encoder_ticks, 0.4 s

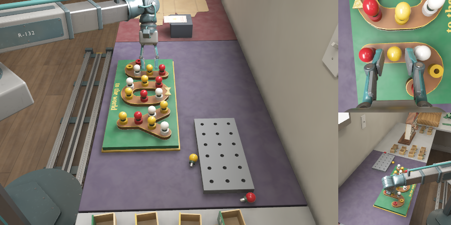R joints 12 85 87 87 -25 -102 123, 583 -214 831, -37 -34 -87, -69 73 0, 38. Torso joints 593. Base. Camera -62 -899 1457, 54 49 -69, 67 -74 0
2189,3016,87,87,1764,888,3443,38,593,0,0,2048

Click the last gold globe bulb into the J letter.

2197,3041,85,85,1766,869,3408,39,593,0,0,2048
